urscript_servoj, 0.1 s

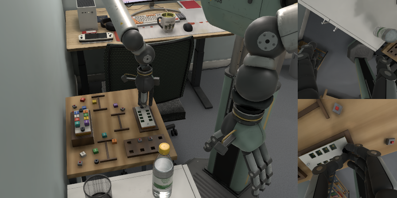R joints 65 54 -111 125 -62 -35 -68, 294 -233 857, 0 0 -100, -73 -68 0, 0, tips 0 -7 142, 23 5 146, 0 6 147, -23 5 146. L joints -51 133 38 114 -61 15 -121, 484 309 1095, 0 0 -100, 0 -100 0, 126, tips 0 76 145, 23 -74 147, 0 -74 147, -23 -74 147. Torso joints 871. Camera 935 525 1629, -53 -60 -60, -76 65 1
servoj([1.1376, 0.9369, -1.9359, 2.1835, -1.0881, -0.6100, -1.1815]) # right
rq_move(255) # right
set_thumb([0.000, -0.007, 0.142]) # right
set_index([0.023, 0.005, 0.146]) # right
set_middle([0.000, 0.006, 0.147]) # right
set_ring([-0.023, 0.005, 0.146]) # right
servoj([-0.8830, 2.3279, 0.6696, 1.9910, -1.0610, 0.2703, -2.1037]) # left
rq_move(0) # left
set_thumb([0.000, 0.076, 0.145]) # left
set_index([0.023, -0.074, 0.147]) # left
set_middle([0.000, -0.074, 0.147]) # left
set_ring([-0.023, -0.074, 0.147]) # left
set_torso([0.871])

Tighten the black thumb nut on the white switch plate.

servoj([1.1242, 0.9287, -1.9124, 2.1707, -1.1035, -0.6080, -0.7562]) # right
set_thumb([0.000, -0.007, 0.143]) # right
set_middle([0.000, 0.003, 0.146]) # right
set_ring([-0.023, 0.006, 0.146]) # right
servoj([-0.8827, 2.3294, 0.6704, 1.9898, -1.0618, 0.2723, -2.1035]) # left
